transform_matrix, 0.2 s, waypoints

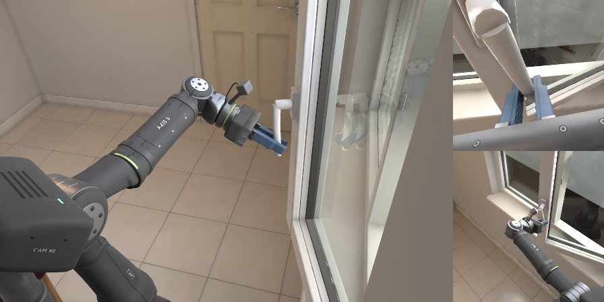R 339 -253 1325, -8 -90 -42, -98 -1 21, 17. Camera -346 -362 1854, 74 26 -62, 29 -96 -6
matrix: 0.199 -0.977 -0.081 0.339 -0.431 -0.013 -0.902 -0.253 0.880 0.214 -0.423 1.325; gripper: 0.017

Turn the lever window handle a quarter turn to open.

matrix: 0.341 -0.926 -0.162 0.316 -0.375 0.024 -0.927 -0.263 0.862 0.377 -0.339 1.335; gripper: 0.000
